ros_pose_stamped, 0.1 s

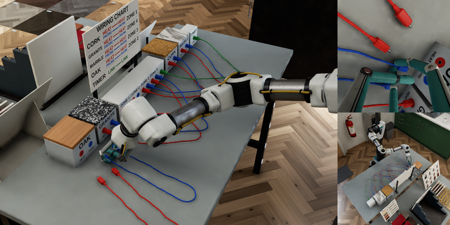R 748 -40 12, 44 -11 -89, 86 -21 46, 24, tips 0 37 173, 8 4 201, -8 4 201. Base. Camera 246 740 936, 28 -73 -62, -93 -36 0
pose: {position: {x: 0.7477, y: -0.0396, z: 0.0117}, orientation: {x: 0.763, y: 0.602, z: 0.145, w: 0.185}}
gripper: {position: 0.0236}
thumb: {thumb_x: 0.0000, thumb_y: 0.0371, thumb_z: 0.1730}
index: {index_x: 0.0079, index_y: 0.0038, index_z: 0.2011}
middle: {middle_x: -0.0078, middle_y: 0.0040, middle_z: 0.2013}
base: {forward: 0.0000, left: 0.0000, turn_left: 0.000}

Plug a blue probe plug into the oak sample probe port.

pose: {position: {x: 0.7475, y: -0.0395, z: 0.0096}, orientation: {x: 0.763, y: 0.602, z: 0.144, w: 0.184}}
gripper: {position: 0.0080}
thumb: {thumb_x: 0.0000, thumb_y: 0.0373, thumb_z: 0.1722}
index: {index_x: -0.0051, index_y: -0.0022, index_z: 0.1960}
middle: {middle_x: 0.0042, middle_y: -0.0025, middle_z: 0.1957}
base: {forward: -0.0001, left: -0.0001, turn_left: 0.000}
